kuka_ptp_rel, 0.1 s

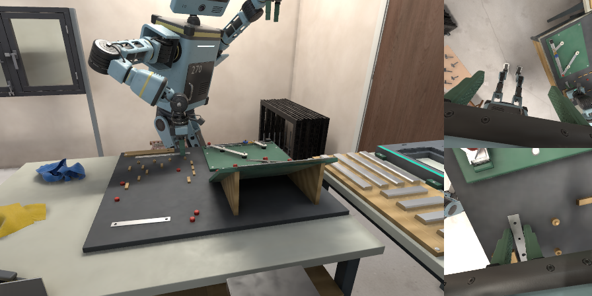R joints 81 90 -102 120 69 -59 -3, 282 -455 27, 0 0 -100, 64 -77 0, 20. L joints 142 0 -87 46 -64 116 -126, 483 16 556, 0 0 -100, 0 -100 0, 110. Torso joints 481. Base. Camera 900 -1250 445, -44 82 -38, 88 47 0

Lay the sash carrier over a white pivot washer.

R: GRIP(0.0)
